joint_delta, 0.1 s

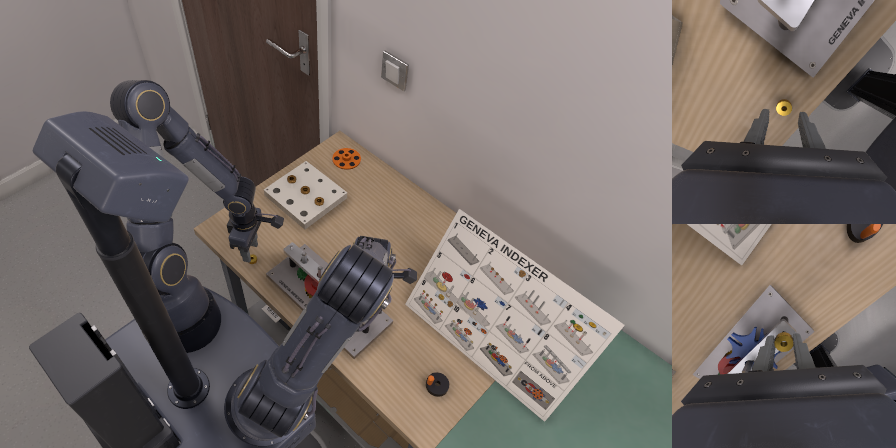R joints -20 26 -6 119 -25 43 74, 380 -135 122, 1 0 -100, -64 -77 0, 25. L joints 19 26 15 134 -57 32 -12, 314 229 50, 0 0 -100, -86 -51 0, 42. Torso joints 518. Base. Camera -132 -559 1292, 43 44 -79, 72 -69 0

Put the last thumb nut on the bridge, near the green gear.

R502509497503496487502475 B500500500
